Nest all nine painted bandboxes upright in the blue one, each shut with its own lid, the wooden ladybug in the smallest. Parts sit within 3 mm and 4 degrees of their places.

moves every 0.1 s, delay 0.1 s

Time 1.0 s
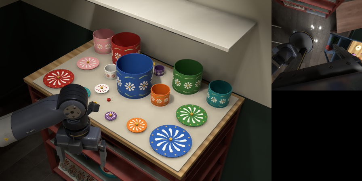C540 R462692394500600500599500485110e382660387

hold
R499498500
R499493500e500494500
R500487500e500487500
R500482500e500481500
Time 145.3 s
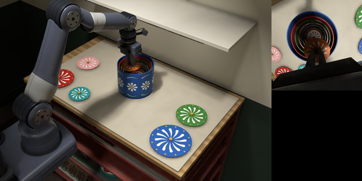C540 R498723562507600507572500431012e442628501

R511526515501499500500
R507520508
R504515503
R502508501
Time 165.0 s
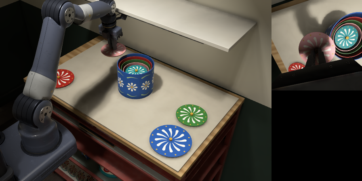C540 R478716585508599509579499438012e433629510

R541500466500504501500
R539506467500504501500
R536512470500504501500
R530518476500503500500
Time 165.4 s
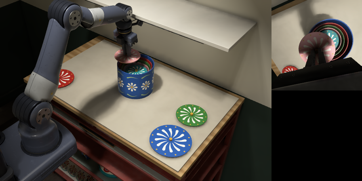C540 R495719571506599509575501433012e441629505

R521519484500502500500
R512518491
R506514495
R502509497
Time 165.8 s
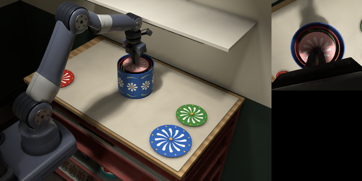C540 R502726566506599509573501432012e445632505

hold
R500500499
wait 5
R499499500
hold
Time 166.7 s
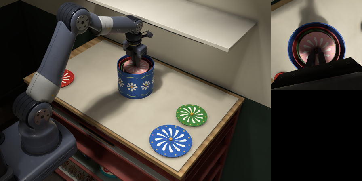C540 R502727566506599509573501432012e446632505

R499500499
hold
R499499499
hold
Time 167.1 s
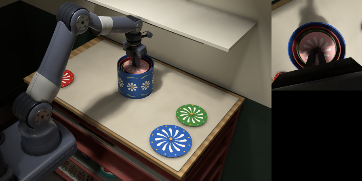C540 R502728566506599509573501432012e446632505

R499501499
R499504499
R500506499
R500505499
R499504499
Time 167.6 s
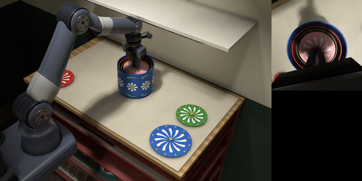C540 R502730566506599509573501432012e446633506

R499504499
R500504499
R500503499
R498501498
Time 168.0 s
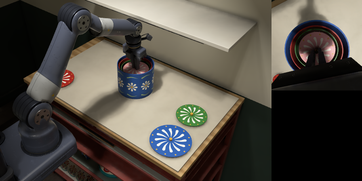C540 R502732566506599509573501432012e447633506

R496500498
hold
R498500499
R499500499
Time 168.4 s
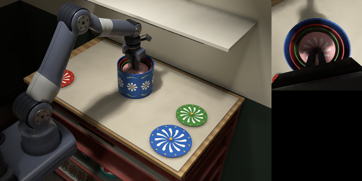C540 R501732566507599509573501432012e446633506

R499500499500500500510
R499500499500500500509
hold
hold
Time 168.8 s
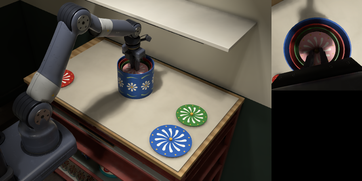C540 R501732566506599509573501432021e446633506

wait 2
R501489498
R502478496
R509473491500502500500
R517476484500503500500
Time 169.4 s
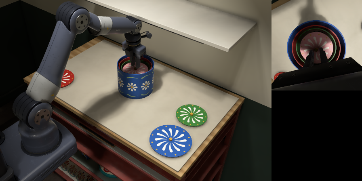C540 R502725564507599508573501431021e445631504

R528483475500505500500
R535489468500506500500
R538497466500506500500
R539503465500506500505
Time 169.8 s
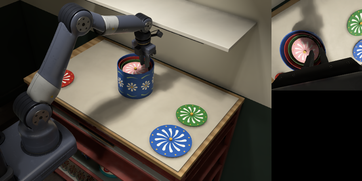C540 R517720552507599508567501426021e450631498

R539508466500506500500
R538511467500507500508
R538513467500507499500
R538515468500506499500
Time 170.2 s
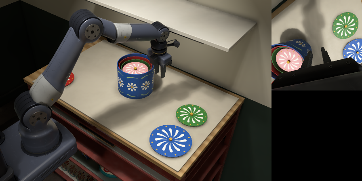C540 R533725538508599508559502419032e460636494

R537517468500506499500
R538518468500507500500
R537519470500506500500
R536521471499506500500
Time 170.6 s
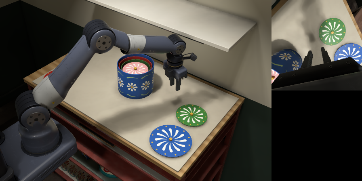C540 R550733524508599507552502414032e472645490

R533522474499506499500
R530524477500505499500
R523523482500504500500
R516522486500503500500
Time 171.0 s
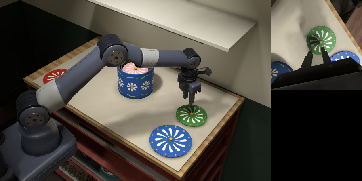C540 R563744514508600506545501411032e482658487

R509518492
R505513496500501499500
R502507499
R500503499
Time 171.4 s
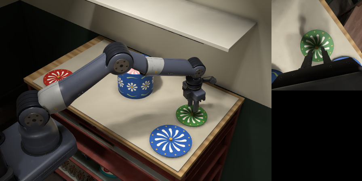C540 R566750512509599505543501410032e484663486

hold
hold
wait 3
R498499500
hold
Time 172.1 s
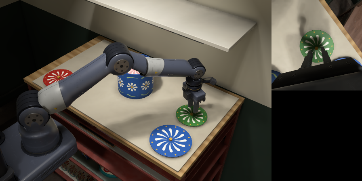C540 R566750512509599505543501410032e484663486

hold
R499499500
hold
R499501500
R499510500
R499520500500500500493
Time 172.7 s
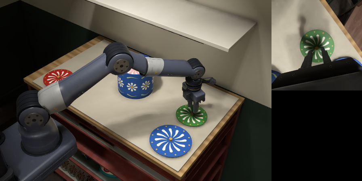C540 R566752513509599505543501410032e485663487

R500521500
R500515500
R499507499
hold
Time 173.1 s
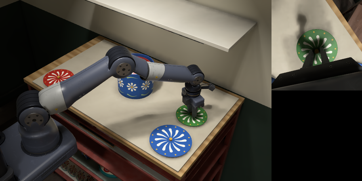C540 R566759513509599505543501410025e486667487

hold
R499499500500500500482
hold
hold
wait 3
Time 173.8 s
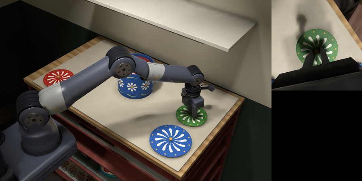C540 R566759513509599505543501410025e486667487

hold
hold
hold
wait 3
R497488501
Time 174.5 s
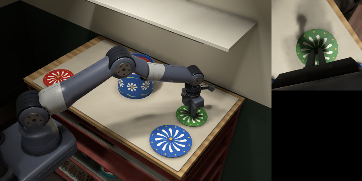C540 R566759513509599505543501410012e486667487

R493476504500499500500
R486466509501498500500
R480462513501497500500
R474459518501496501500
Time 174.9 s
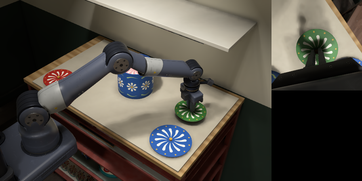C540 R563751515509599506544501410012e483661487

R470460521501495501500
R468462523502494501500
R467464524502494501500
R466466525501495501500
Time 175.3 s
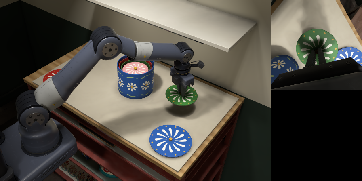C540 R551734524508599508551503414012e473646489

R465467527501495501500
R465472528501494501500
R464476530501493500500
R462482532500493500500
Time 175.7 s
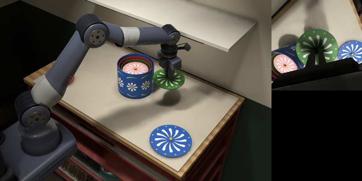C540 R535719537506599511559505419012e459635493

R460488533500494500500
R459494533499494499500
R460498532499494499500
R461504531499494499500
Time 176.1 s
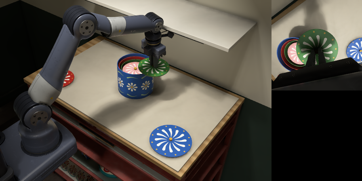C540 R518715552506599510566503425012e449630498

R465508529499494499500
R472512524499495499500
R479515518499497500500
R487515511499498500500
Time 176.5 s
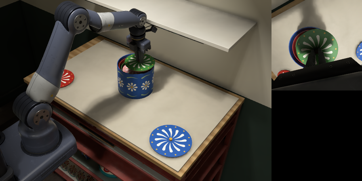C540 R504719564507599509572501431012e445630503

R493512507
R497507503
R499503500
hold
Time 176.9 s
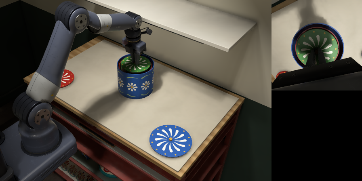C540 R501724567507599508573500432012e445632505

hold
hold
R500499499500499500500
R499500499
R499502499
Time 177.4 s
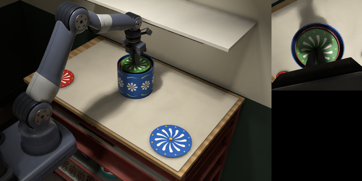C540 R501724567507599508573500432012e445632505

R500504499500501501500
R500505499
R500505499
R499504499
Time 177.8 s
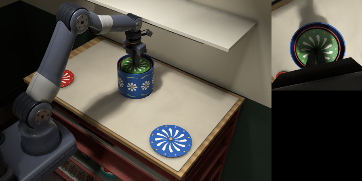C540 R501726567506600508573501432012e445632506

R500504499
R500504499
R500503499
R499502499
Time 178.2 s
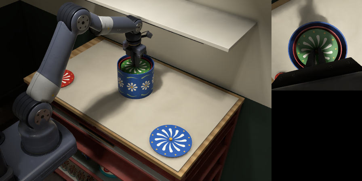C540 R501728567506600508573501432012e446633506

R499501499500500500510
R499500499500500500509
hold
hold
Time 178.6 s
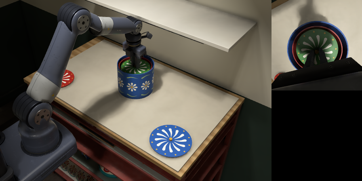C540 R501729567506600508573501432021e446633506

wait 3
R500499498
R501500498
hold
hold
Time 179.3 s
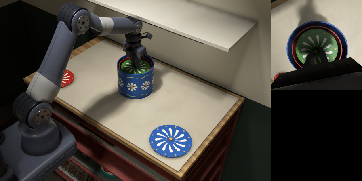C540 R502729566506600508573501432021e446633506

hold
R498487499
R495477499500499500500
R486474501500498500500
R475479503500496500500
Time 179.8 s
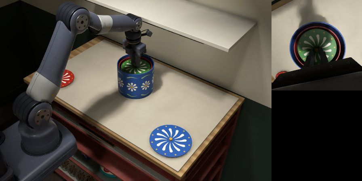C540 R501725566506600508573501432021e445632505

R462488505500495500500
R452498507500493500500
R447504509500492500500
R446508508500493501506
